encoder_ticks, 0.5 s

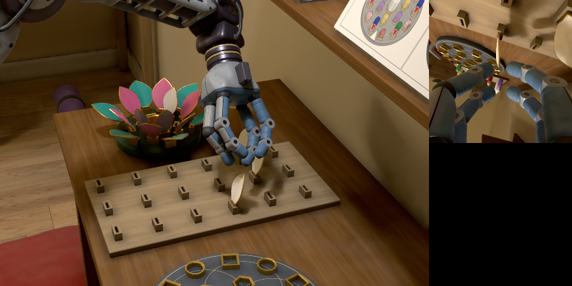R joints 65 44 74 -41 92 18, 412 -594 106, -76 7 -65, 16 -94 -29, 15, tips 18 -16 146, 18 16 147, -18 16 146, -18 -15 146. Torso joints 198. Base. Camera -420 -248 678, 80 -29 -52, -34 -94 0
2790,2553,2892,1579,3089,2255,15,18,-16,146,18,16,147,-18,16,146,-18,-15,146,198,0,0,2048

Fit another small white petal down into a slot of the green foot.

2807,2546,2934,1573,3049,2268,15,18,-16,146,18,15,147,-18,16,146,-18,-15,146,198,0,0,2048
